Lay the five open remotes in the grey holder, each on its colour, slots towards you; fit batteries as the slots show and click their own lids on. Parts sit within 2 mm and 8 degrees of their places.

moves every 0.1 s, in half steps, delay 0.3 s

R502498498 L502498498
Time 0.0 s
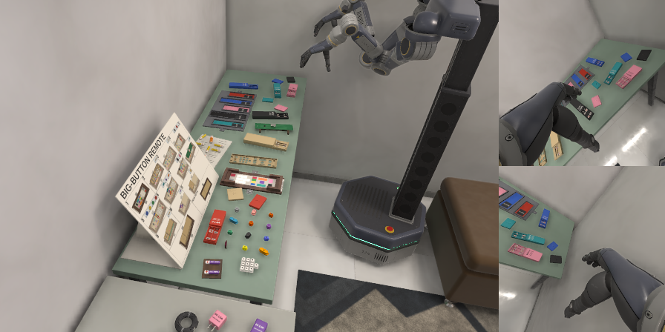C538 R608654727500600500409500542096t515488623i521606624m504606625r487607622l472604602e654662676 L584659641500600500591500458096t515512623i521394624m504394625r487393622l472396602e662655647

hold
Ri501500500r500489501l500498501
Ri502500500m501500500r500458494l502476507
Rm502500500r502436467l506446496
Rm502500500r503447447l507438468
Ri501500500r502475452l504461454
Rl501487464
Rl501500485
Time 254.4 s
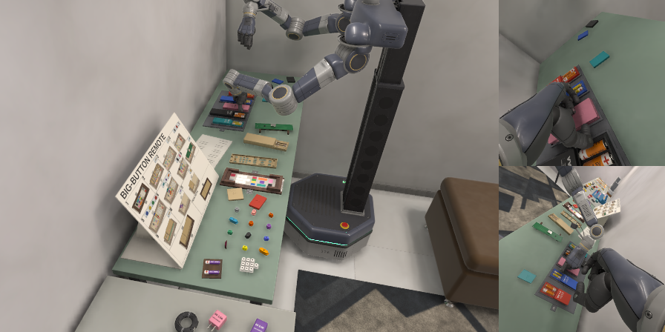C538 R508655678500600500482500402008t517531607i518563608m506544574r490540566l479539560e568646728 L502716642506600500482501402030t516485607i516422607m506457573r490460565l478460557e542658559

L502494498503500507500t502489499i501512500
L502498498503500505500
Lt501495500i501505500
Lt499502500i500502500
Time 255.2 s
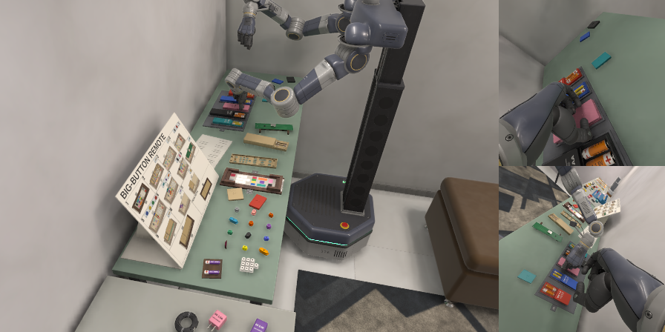C538 R508655678500600500482500402008t517531607i518563608m506544574r490540566l479539560e568646728 L502714642501600504483504402016t517476607i517434608m506457574r490460566l479461559e544659557

L502504500t500498499i500503499m500500498r500500498l500500499
L502510498i500501500m500500499r499500500l500501500
L502518498t500496499i500502499m500500498r500500498l500500499
L502526498t501499500i500498501m500500501r500500501l500500501
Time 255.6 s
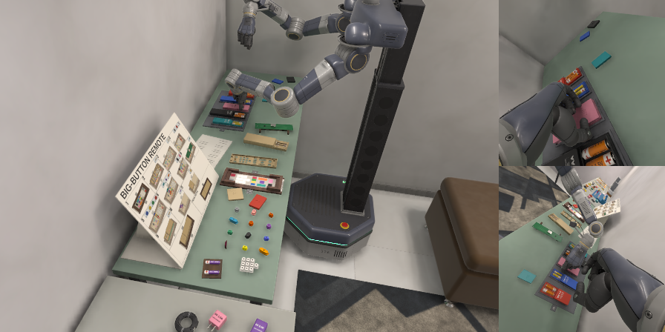C538 R508655678500600500482500402008t517531607i518563608m506544574r490540566l479539560e568646728 L502715642501600504483504402014t517475606i517434607m506457574r490460566l479461559e544660557

L504536499t500500501e500508510
L504540501m500500502
Lt500502503i499498502
Lt500500503i499501502m500500499r500500499l500500499
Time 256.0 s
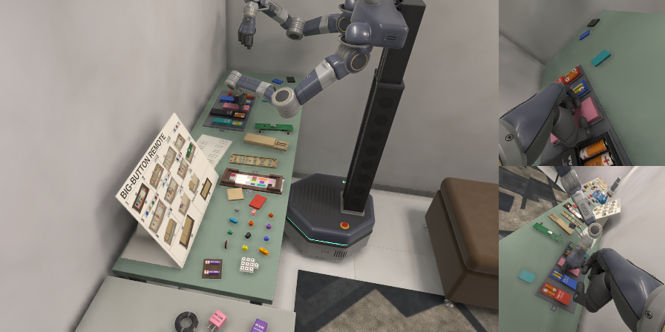C538 R508655678500600500482500402008t517531607i518563608m506544574r490540566l479539560e568646728 L501717642500600505483505402010t517471603i518435606m506457573r490460566l479461559e544660557

Li500501502m500500497r500500497l501500497
L504538501
Lm500500497r500500497
Lm500500497r500500497l500500498
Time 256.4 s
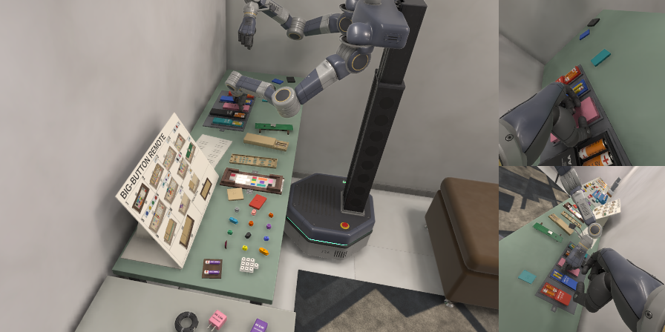C538 R508655678500600500482500402008t517531607i518563608m506544574r490540566l479539560e568646727 L501717642500600505483505402009t517470602i518435604m506457572r490460564l479461558e544660558

L507530497m500500498r500500498
L507520497t500503504i499498503m500500501r500500501l500500501
L505510497t501505504i499496503m500500504l500500503
L505502497498502500500m500500505r500500502l500500504
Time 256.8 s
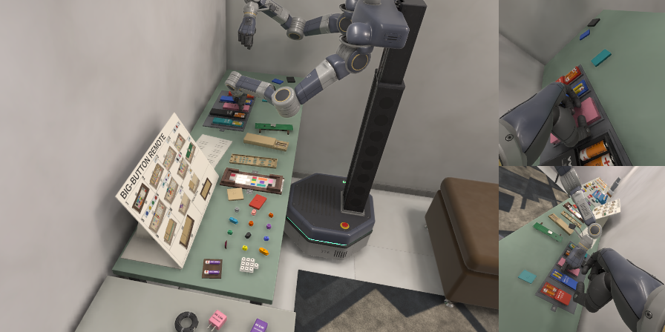C538 R508655678500600500482500402008t517531607i518563608m506544574r490540566l479539560e568646727 L501717642500600505483505402008t517469602i518436604m506457569r490460561l479461556e544660558

L505496497t501506504i499495503m500500502r500500502l500500502
L505492497t501506504i499495503m500500502r500500502l500500501
L506482499t500506503
L506468501i500499500r500499501
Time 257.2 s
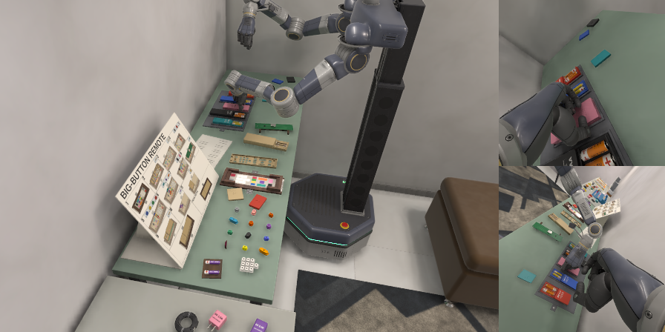C538 R508655679500600499482500402008t517531607i518563608m506544574r490540566l479539560e568646728 L501716642501600504482504402011t517471605i518433607m506457574r490460564l479461559e544660557

L520462515t499500500i500501500
L543464537t500498499i500502499e491486503
L562472554498498500500t499504499i499495500e491488509
L573482564e491496517
